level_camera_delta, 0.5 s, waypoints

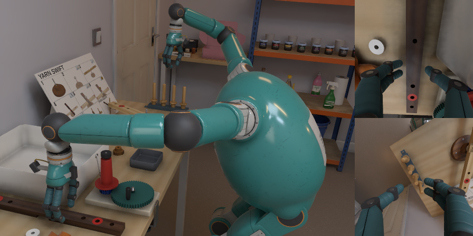R 2 380 1593, -1 100 0, -63 -1 -78, 42, tips 0 -30 145, 12 29 147, -12 29 147. L -265 584 753, 1 100 -1, 26 1 97, 46, tips 0 32 145, 12 -31 146, -12 -31 146. Base. Camera 617, 2 38 93, 100 -6 0

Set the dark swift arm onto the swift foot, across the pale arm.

R500500500500500500501t500500500i500501500m500500500 L500515498500499500501t500500500i500500500m500500500 B500500500
